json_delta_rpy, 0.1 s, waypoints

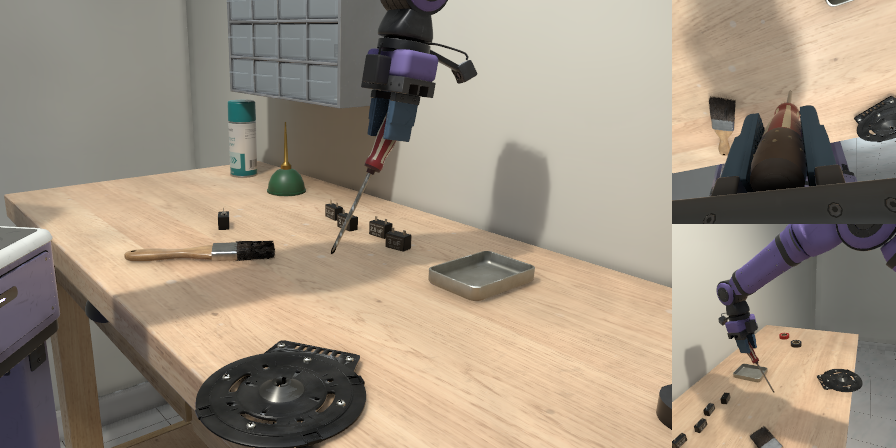R 799 366 204, -13 -11 -98, 62 -78 0, 27. Camera 836 -495 331, -12 95 -29, 99 13 1

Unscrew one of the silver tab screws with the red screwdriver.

{"arm": {"position": {"x": 0.0, "y": -0.4, "z": -0.5}, "rotation": {"roll": 0.0, "pitch": -0.1, "yaw": 0.0}, "grip": 0.19}}
